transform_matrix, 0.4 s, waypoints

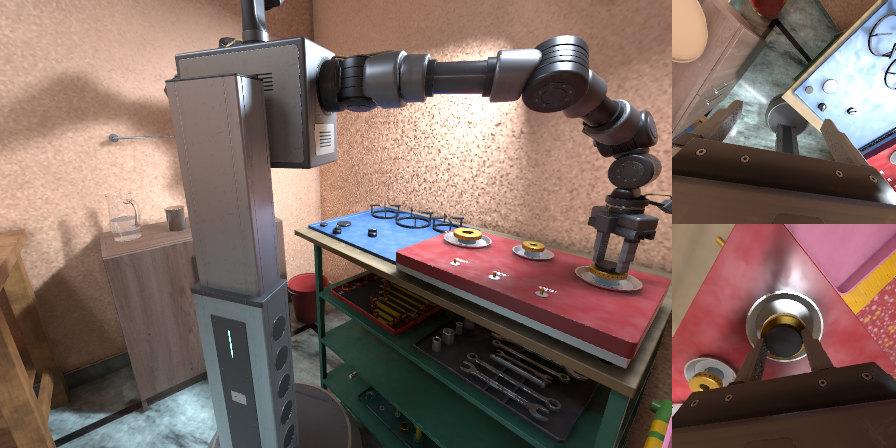R 156 -832 125, -1 0 -100, -90 -43 0, 49. L 584 186 392, 0 0 -100, 0 -100 0, 110. Base. Camera -677 -492 436, 89 36 -30, 37 -93 -2
right matrix: 0.433 -0.901 -0.006 0.156 -0.901 -0.433 0.002 -0.832 -0.004 0.004 -1.000 0.125; gripper: 0.049
left matrix: 1.000 0.000 0.000 0.584 0.000 -1.000 0.000 0.186 0.000 0.000 -1.000 0.392; gripper: 0.110
base: 0.000 0.000 0.000

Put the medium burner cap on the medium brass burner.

right matrix: 0.436 -0.900 0.000 0.156 -0.900 -0.436 -0.003 -0.832 0.003 0.001 -1.000 0.124; gripper: 0.039
left matrix: 1.000 0.001 0.000 0.584 0.001 -1.000 -0.001 0.187 0.000 0.001 -1.000 0.392
base: 0.000 0.000 -0.001
